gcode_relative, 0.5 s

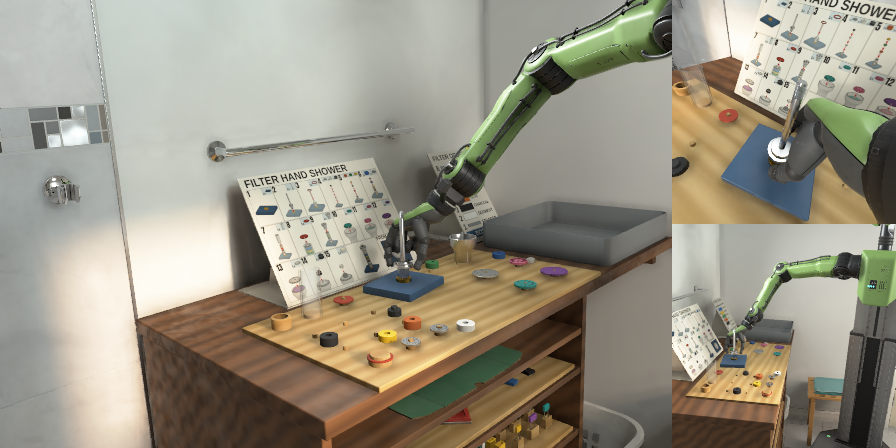R 358 -608 69, 31 21 -93, 55 -83 0, 33, tips 15 13 124, 15 80 125, 6 44 74, -10 40 66. Base. Camera 914 514 427, -33 -92 -21, -93 35 -6

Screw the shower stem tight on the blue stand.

G91 G1 X0.0 Y0.0 Z0.0 A0.0 B0.0 C0.0 S24.3
M100 (thumb) 0.2 6.8 0.1
M100 (index) -0.2 -7.8 0.1
